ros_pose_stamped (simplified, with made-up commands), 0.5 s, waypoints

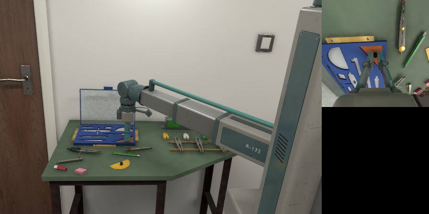R 600 530 30, -1 0 -100, -100 0 1, 10. Camera -549 519 630, 93 -11 -36, -9 -99 6
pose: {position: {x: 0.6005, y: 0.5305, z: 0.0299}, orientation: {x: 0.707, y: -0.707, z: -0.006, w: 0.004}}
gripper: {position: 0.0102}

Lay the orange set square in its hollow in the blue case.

pose: {position: {x: 0.6005, y: 0.5304, z: 0.0314}, orientation: {x: 0.707, y: -0.707, z: -0.005, w: 0.005}}
gripper: {position: 0.0254}
